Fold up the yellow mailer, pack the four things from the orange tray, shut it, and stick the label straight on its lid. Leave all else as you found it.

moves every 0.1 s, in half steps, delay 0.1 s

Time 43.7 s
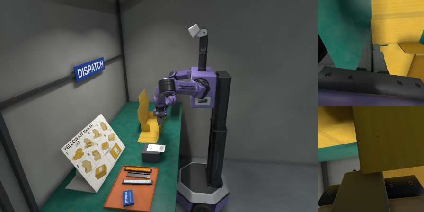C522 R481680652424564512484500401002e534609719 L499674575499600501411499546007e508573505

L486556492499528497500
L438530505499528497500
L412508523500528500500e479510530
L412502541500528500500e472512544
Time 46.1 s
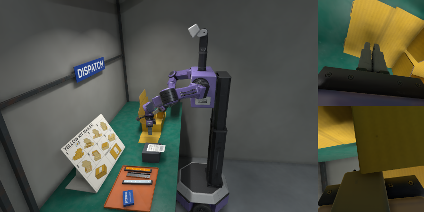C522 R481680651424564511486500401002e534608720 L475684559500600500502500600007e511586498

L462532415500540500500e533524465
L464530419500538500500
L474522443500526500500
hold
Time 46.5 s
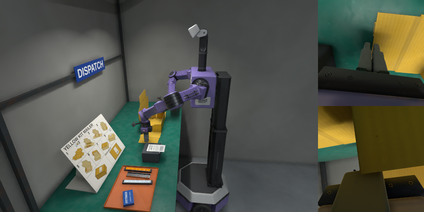C522 R481680651424564511486500401002e534609720 L469689545500600501525499597007e516589493

L493504496
hold
hold
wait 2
L495502502500502500500
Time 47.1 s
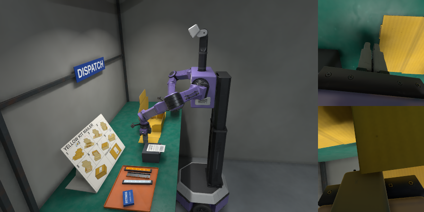C522 R481680651424564511486500401002e534609720 L469690544500600500526500597007e516589492

L493504505
hold
L494504503
hold
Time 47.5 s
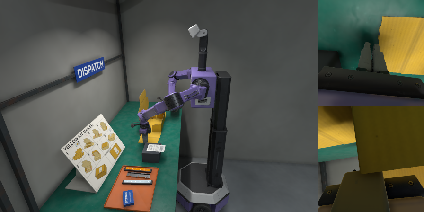C522 R481680651424564511486500401002e534609720 L468690544500600500527500596007e516589493

hold
L498506499
L506520497498496499500
L514534492498494499500
L513532500
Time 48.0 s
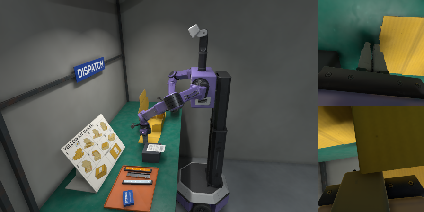C522 R481680651424564511486500401002e534609720 L469692544500600500525500597007e516590493

L507518508
L499506515
L499506515
hold
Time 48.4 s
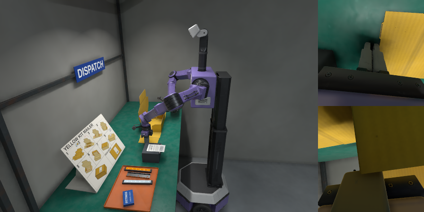C522 R481680651424564511486500401002e534609720 L471694545500600499524501597006e515590494

hold
hold
L498498508
L498492508504498502500
L497484510508498514500
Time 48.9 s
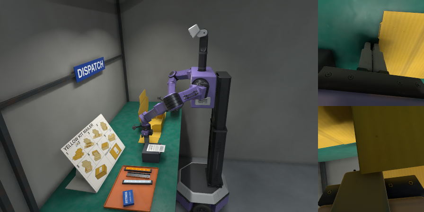C522 R481680651424564511486500401002e534609720 L471694545500600499524501597006e515590494

L496480511517500527500
L497476514524500536500
L499476515528498536500
L499476518532496533500
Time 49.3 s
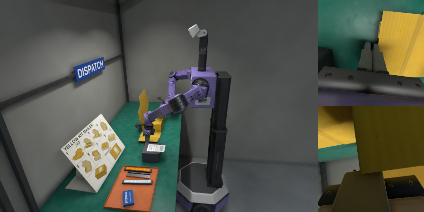C522 R481680651424564511486500401002e534609720 L471690546480597511523494597006e525591485

L500478521535494528500
L501482523531492522500
L500486521526490514500
L501488519522490510500
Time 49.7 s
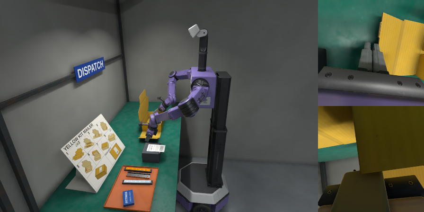C522 R481680651424564511486500401002e534609720 L471686548464590526519479596006e537594479

L501488519520490509500
L504476523526486507500
L506464531529482505500
L507448542533486502500
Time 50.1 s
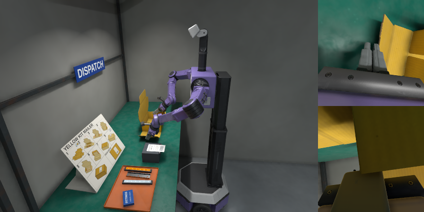C522 R481680651424564511486500401002e534609720 L472682551457583536512466593007e543595477

L505440553530494498500
L500440562522502498500
L497446564510508499500
L495466547
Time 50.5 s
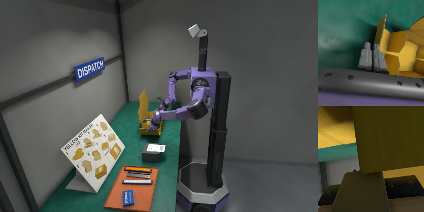C522 R481680651424564511486500401002e534609720 L473672559456577546510454588007e546595476

L494484524
hold
hold
hold
